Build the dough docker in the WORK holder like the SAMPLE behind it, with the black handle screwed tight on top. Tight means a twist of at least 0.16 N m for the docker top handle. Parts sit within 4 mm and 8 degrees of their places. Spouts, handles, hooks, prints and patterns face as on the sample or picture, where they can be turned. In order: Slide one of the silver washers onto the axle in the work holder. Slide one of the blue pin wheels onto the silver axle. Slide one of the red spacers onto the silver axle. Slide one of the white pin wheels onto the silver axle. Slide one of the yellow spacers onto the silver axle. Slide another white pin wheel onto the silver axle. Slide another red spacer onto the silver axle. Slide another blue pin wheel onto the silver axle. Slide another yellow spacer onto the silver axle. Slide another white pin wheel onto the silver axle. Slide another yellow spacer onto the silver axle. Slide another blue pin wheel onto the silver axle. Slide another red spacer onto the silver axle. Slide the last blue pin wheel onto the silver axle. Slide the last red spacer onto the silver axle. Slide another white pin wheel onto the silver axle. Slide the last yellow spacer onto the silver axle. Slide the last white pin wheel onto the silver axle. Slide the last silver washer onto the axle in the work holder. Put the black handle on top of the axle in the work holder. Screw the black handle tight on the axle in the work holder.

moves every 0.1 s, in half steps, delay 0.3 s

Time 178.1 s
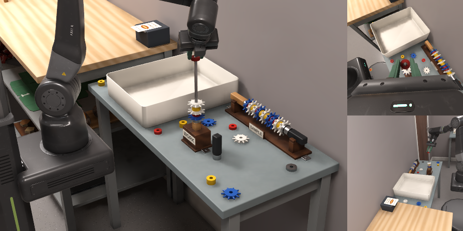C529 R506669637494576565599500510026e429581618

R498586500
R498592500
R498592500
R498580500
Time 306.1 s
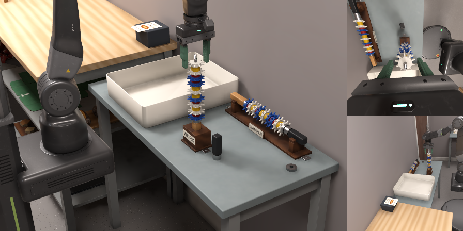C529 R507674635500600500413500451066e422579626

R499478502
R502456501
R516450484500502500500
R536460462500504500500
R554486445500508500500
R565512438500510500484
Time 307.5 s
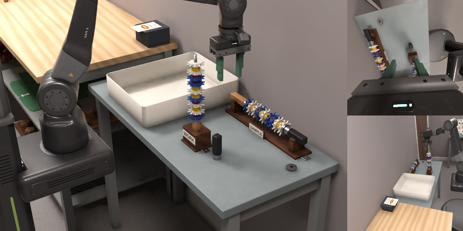C529 R534680611499600500407499462050e451589622

R554576470500506498500
R555576472500506498500
R553578474500506500500
R554578476500506500500
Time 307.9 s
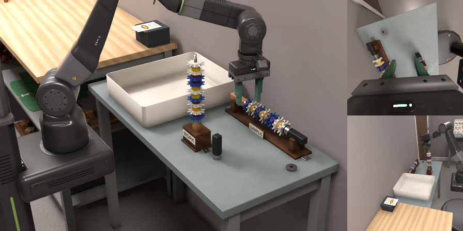C529 R547697603500600500405500468050e467599619

R552578479500504498500
R553580483500504498500
R554580486500504498500
R553578491
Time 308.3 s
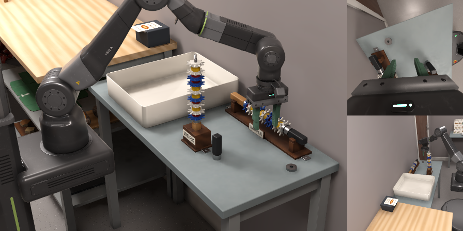C529 R559715597499600500404499472050e482613616

R546570495500502498500
R536558497
R524540498
R513524501
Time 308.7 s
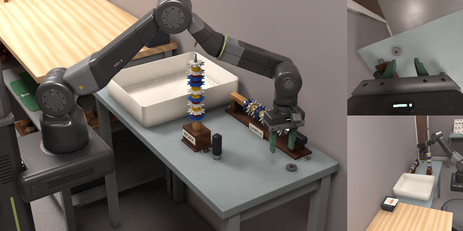C529 R572733594499600500403500474050e495630615

R504512501
R500506500
R500502500
hold
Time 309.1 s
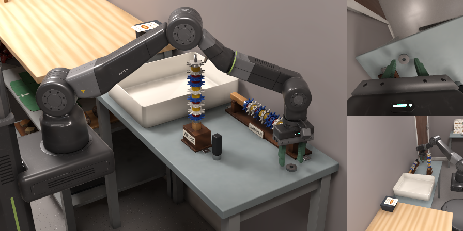C529 R577741594500600500403500475050e498637614

hold
hold
hold
hold
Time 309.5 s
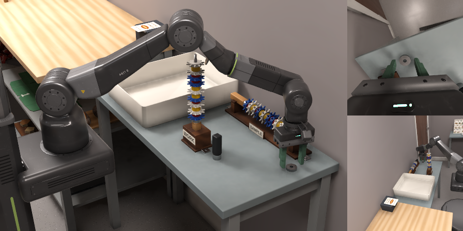C529 R577742594500600500403500475050e499638614

R496496501
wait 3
R499508502
R499518502
R499516502
R498510500
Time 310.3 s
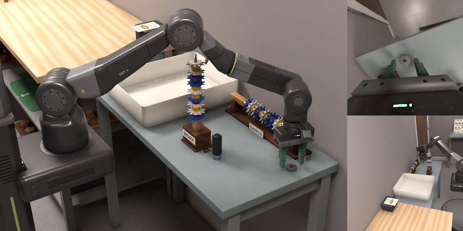C529 R577742594500600500403500475050e499638614

hold
hold
R496496501500500500476
hold
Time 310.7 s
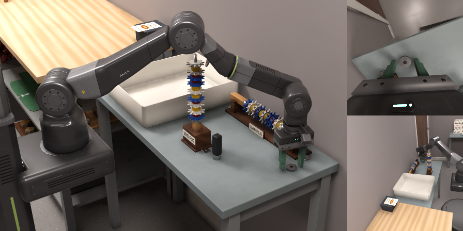C529 R577746594500600500403500475050e499640614

R498498500
hold
hold
hold
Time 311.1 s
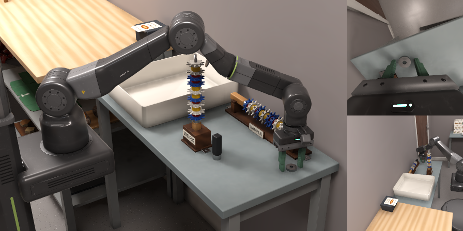C529 R577746594500600500403500475038e499640614

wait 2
R485476508500500500490
R471454516
R455434526
R444424531
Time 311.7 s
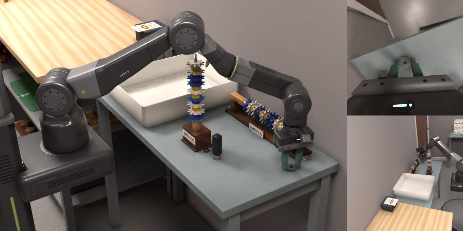C529 R577745594500600500403500475032e499638615

R442414531
R445412528500498500500
R449412527
R452408524
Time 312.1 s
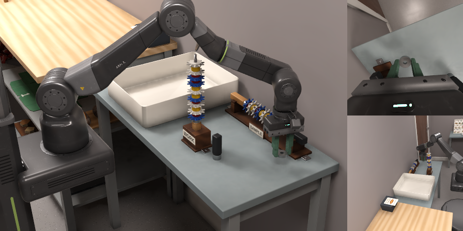C529 R567731600500600500403500475032e488620618

R458404521
R462404520
R460406520500498502500
R456406523
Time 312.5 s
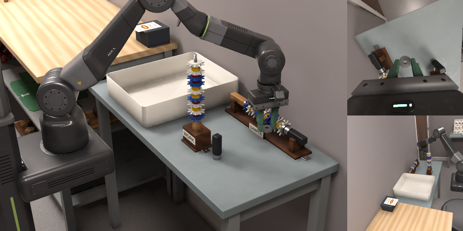C529 R555708606501600500403501474032e474605621

R449410527500498500500
R442418533500498500500
R433426537
R428434541500498500500
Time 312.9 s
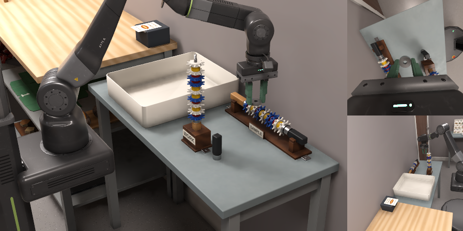C529 R547690610500600500404500473032e460595623

R425442546
R421448547500498502500
R417456548500498502500
R417460548
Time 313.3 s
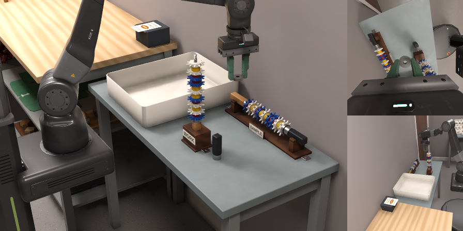C529 R533675619501600500404501471032e443585625

R426468543
R437476536500498500500
R455488528
R471494517
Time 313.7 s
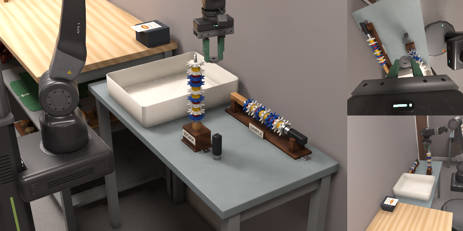C529 R516666630500600500404500470032e425580626

R484500508
R491502504
hold
hold
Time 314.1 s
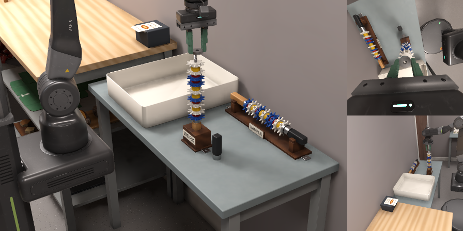C529 R507664635500600500405500470032e418579625

hold
hold
hold
R500500498
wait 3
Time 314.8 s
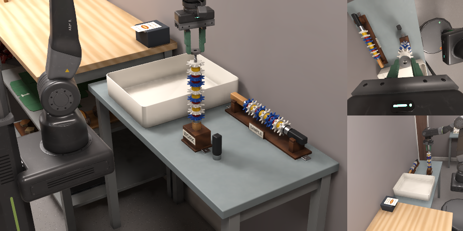C529 R506664635500600500405500470032e418579625

R499500502
R499502502
R499506502
R498508500
R498510500
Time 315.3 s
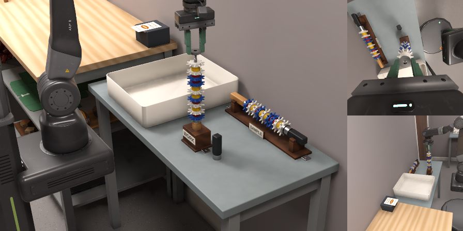C529 R507664635500600500405500470032e418579625

R498510500
R500510500
R500510500
R498510499
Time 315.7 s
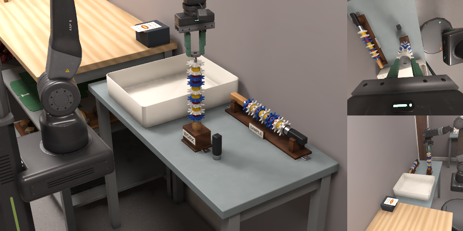C529 R506667636500600500405500470032e419579625

R498510499
R498506500
R498502500
R498500500
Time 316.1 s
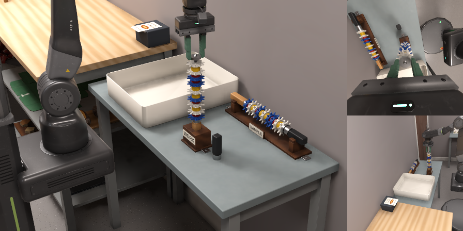C529 R506669635500600500405500470032e420579625

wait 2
R500504500
R500510500
R498508500
R498504500500500500516
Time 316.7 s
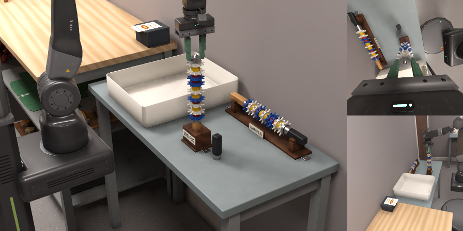C529 R507670636500600500405500470032e420579626

hold
hold
hold
hold
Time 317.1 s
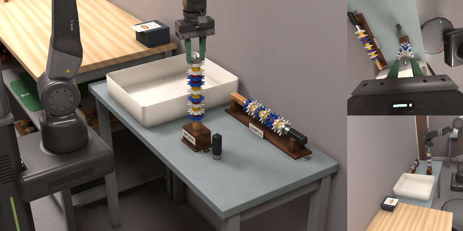C529 R507671636500600500405500470032e421579626

hold
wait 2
R498476499502498500506
R499456496502496501500
R506454476502494501500
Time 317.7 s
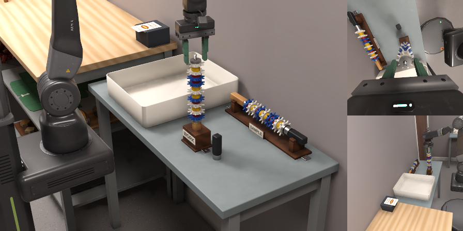C529 R507671636500600500405500470048e421579626

R519468454505490503500
R528502437507490502500
R531538435505490503500
R529566443504490501500
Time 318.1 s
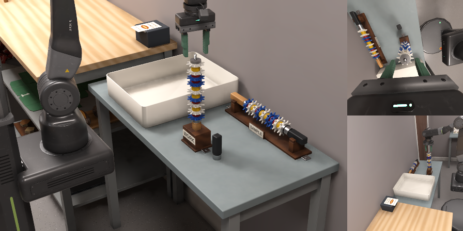C529 R508664632499600502406500466054e420579624

R528584454504490501500
R522592464504492501500
R519596470502492501500
R517598479505490503500
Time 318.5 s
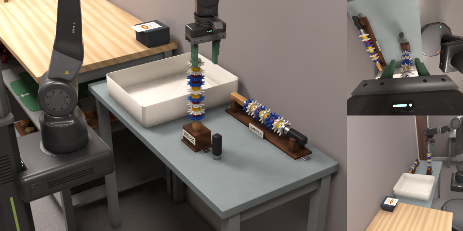C529 R514673619497600506409500459054e432582622

R513600486505490503500
R510600489505490503500
R509598494507488502500
R506588500507488502500
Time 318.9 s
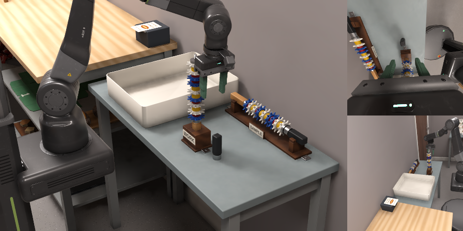C529 R519695613494599510412500452054e447587621

R501574504505488503500
R497550505505490503500
R497530505502494501500
R499516502
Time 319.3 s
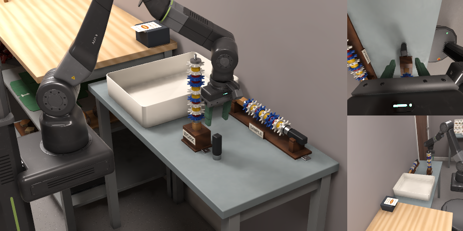C529 R521718612490598514417500444054e462596620

R497508503
R496502501
hold
hold
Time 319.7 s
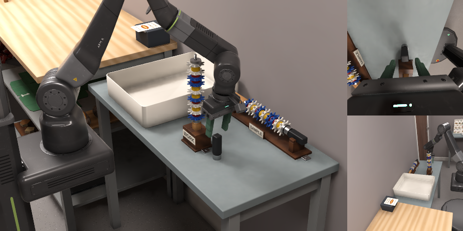C529 R521723613489598515419500441054e465598620

R498498500
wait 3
R501512498500496500500
R504528493500494500500
R502540493500496500500
R500542498
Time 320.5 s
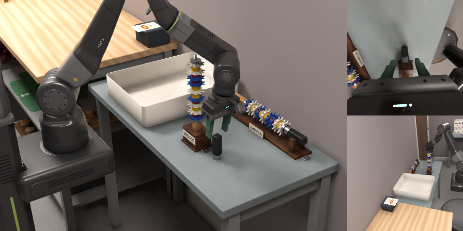C529 R521724613489598515420500440054e466599620

R498532500
R498518500
R498506500
hold
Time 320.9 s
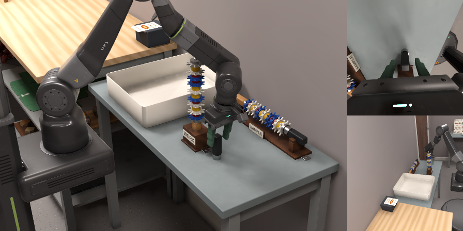C529 R522733612488598515421500439054e472603619

R498500500500500500460
hold
hold
hold
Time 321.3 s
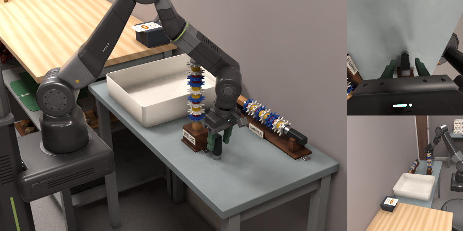C529 R522734612488598515421500439054e473604619

hold
hold
hold
hold
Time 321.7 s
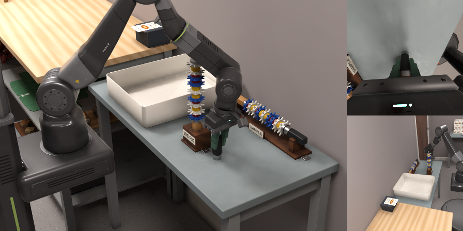C529 R522734612488598515421499439024e473604619

R495470505
R492440508
R485416514
R486404518500504500500
R492396510
R502394500500504500500
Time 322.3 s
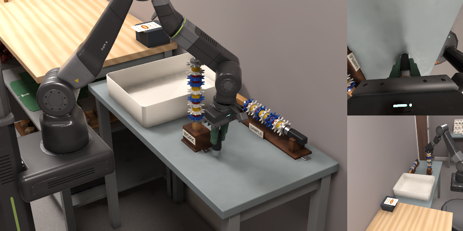C529 R521723613488598515421500439024e465598620

R514394488500506500500
R518396481500506500500
R516396482
R511396487500504500500
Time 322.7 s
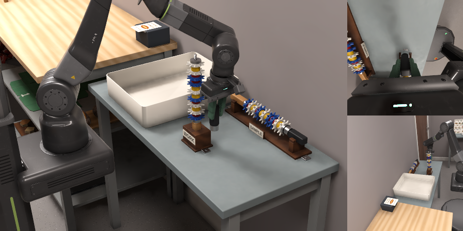C529 R521700614489598515418500442024e452590620

R500396502500504500500
R488396517500504500500
R474404535
R463414549502502500500
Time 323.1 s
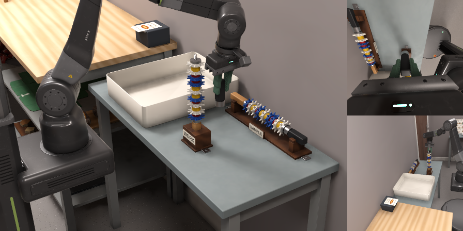C529 R524677611490598515417500445024e445586619

R453426561502502500500
R449438566500502502500
R449456566500502502500
R453470559
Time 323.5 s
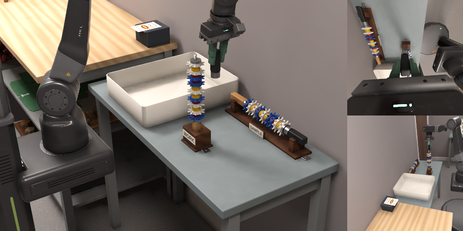C529 R519660619491598516416501446024e432582622

R466482544
R478492528
R487500516
R493504506
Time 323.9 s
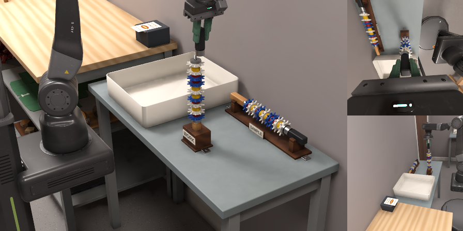C529 R508651633490598516415500447024e422579623

hold
hold
hold
hold
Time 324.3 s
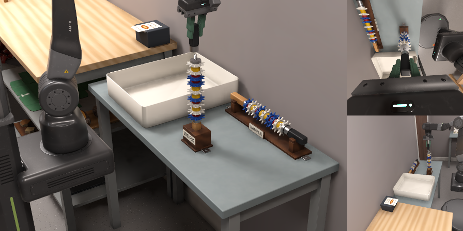C529 R506651636490598516415500447024e420579624

R500500500
R500502500
R498506500
R498508500
R498508500
R498508499
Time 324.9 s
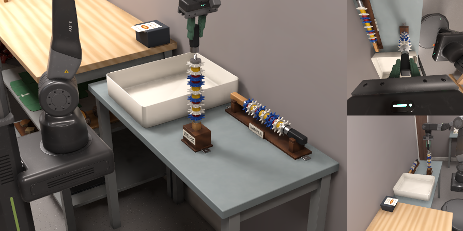C529 R506652636490598516415500447024e421579624

R498508499
R498512500
R498516500
R500500500
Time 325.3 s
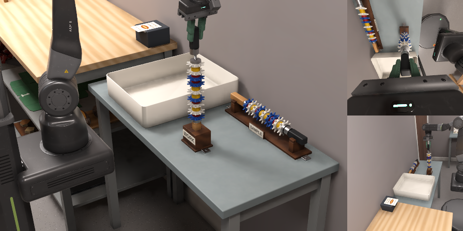C529 R506654636490598516415500447024e421579624

hold
hold
hold
hold
